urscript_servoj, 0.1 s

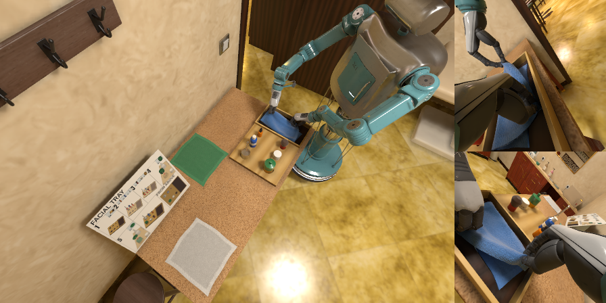R joints 36 20 -42 84 47 -61 -20, 497 -80 89, 0 0 -100, 59 81 0, 0, tips 17 42 122, 21 58 125, 6 57 125. L joints 71 19 -125 103 9 -50 92, 357 16 23, 0 0 -100, -80 60 0, 0, tips 15 -44 120, 20 -58 124, 5 -56 122. Torso joints 408. Base. Camera 992 701 1223, -12 -45 -89, -97 24 1
servoj([0.6196, 0.3522, -0.7336, 1.4692, 0.8229, -1.0696, -0.3467]) # right
rq_move(254) # right
set_thumb([0.017, 0.042, 0.122]) # right
set_index([0.021, 0.058, 0.125]) # right
set_middle([0.006, 0.057, 0.125]) # right
servoj([1.2399, 0.3340, -2.1847, 1.7975, 0.1531, -0.8647, 1.6113]) # left
rq_move(255) # left
set_thumb([0.015, -0.044, 0.120]) # left
set_index([0.020, -0.058, 0.124]) # left
set_middle([0.005, -0.056, 0.122]) # left
set_torso([0.408])
set_base([0.000, 0.000, 0.0000])

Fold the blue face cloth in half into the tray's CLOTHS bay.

servoj([0.6202, 0.3521, -0.7334, 1.4682, 0.8239, -1.0698, -0.3473]) # right
rq_move(255) # right
set_thumb([0.021, 0.074, 0.104]) # right
set_index([0.019, 0.033, 0.113]) # right
set_middle([0.005, 0.044, 0.118]) # right
servoj([1.2385, 0.3276, -2.1840, 1.7844, 0.1594, -0.8586, 1.6084]) # left
set_thumb([0.020, -0.068, 0.107]) # left
set_index([0.020, -0.036, 0.114]) # left
set_middle([0.005, -0.048, 0.120]) # left
set_base([0.000, 0.000, -0.0001])
